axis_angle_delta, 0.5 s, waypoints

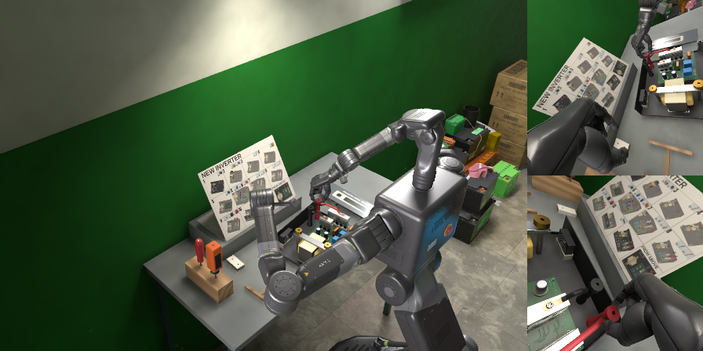R 464 -102 111, 0 1 -100, 78 63 1, 11, tips 14 29 124, 15 64 125, 7 45 63, -10 43 56, -22 42 51. L 367 302 273, 0 0 -100, -71 71 0, 19, tips 15 -23 124, 15 -71 125, 6 -43 74, -10 -40 66, -22 -39 59. Base. Camera -531 1197 1375, 58 -57 -57, -70 -71 -1

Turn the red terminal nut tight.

right position: -0.2 0.2 0.0; rotation: -0.10 0.00 0.99 6.4; gripper: 1.3; thumb: 0.0 -0.1 0.0; index: 0.0 0.3 0.0; middle: 0.0 0.0 0.0; ring: 0.0 -0.1 0.0; little: 0.1 0.0 0.0
left position: 0.0 0.0 0.0; gripper: 1.9; thumb: 0.0 0.0 0.0; index: 0.0 0.0 0.0; middle: 0.0 -0.1 0.0; ring: 0.0 0.0 0.0; little: 0.0 0.0 0.1
base: 0.0 0.0 0.0
